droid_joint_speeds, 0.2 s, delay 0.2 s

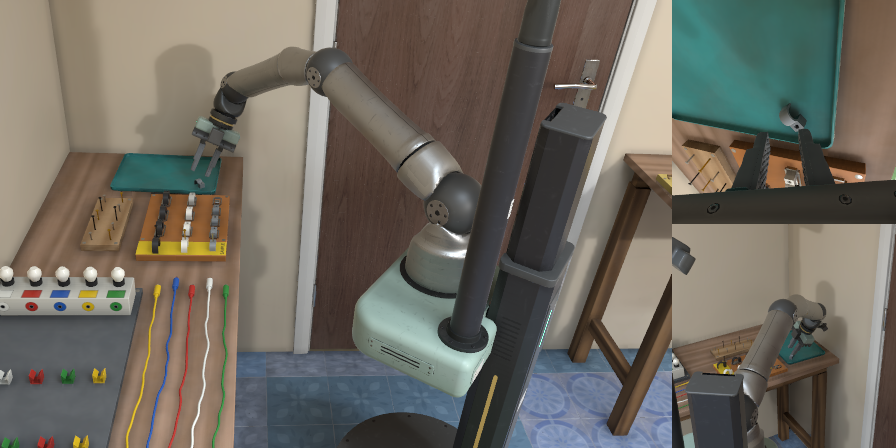R joints 14 62 -3 57 35 65 22, 730 -81 52, 13 46 -88, -78 -49 -38, 27. Torso joints 457. Base. Camera -283 1067 866, 40 -75 -53, -85 -52 8

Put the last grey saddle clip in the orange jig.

[-0.28, -0.04, -0.16, -0.03, -0.60, -0.05, -0.63, 0.76, 0.000, 0.000, 0.000, 0.00]
